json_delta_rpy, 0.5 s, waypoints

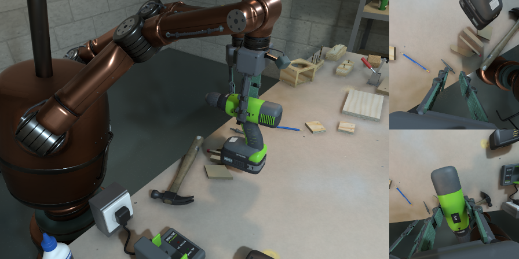R 690 -264 265, -4 3 -100, -60 -80 0, 56. L 723 -34 172, 0 -13 -99, -100 3 0, 33. Camera 484 -984 722, 6 81 -58, 100 -10 -2

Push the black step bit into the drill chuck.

{"right": {"position": {"x": -21.7, "y": 16.8, "z": 6.5}, "rotation": {"roll": 0.0, "pitch": 0.4, "yaw": -36.7}, "grip": 0.34}, "left": {"position": {"x": 5.5, "y": 9.1, "z": -43.0}, "rotation": {"roll": 1.0, "pitch": -0.2, "yaw": -51.5}, "grip": 0.39}}
